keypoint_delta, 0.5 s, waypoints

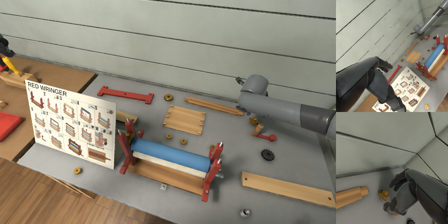R 410 584 485, 0 100 0, 96 0 26, 44, tips 17 16 124, 26 77 125, 6 77 125, -15 77 121. L -350 162 243, 1 100 1, -57 1 -82, 96, tips 17 13 122, 29 -106 123, 6 -107 125, -18 -107 121. Base. Head 0 50. Camera 686, 0 77 64, 100 0 0

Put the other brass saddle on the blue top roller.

R528510494494499508506499494t500500500i500500500m500500500r500500500 L500500500500500500500500500 B500500500
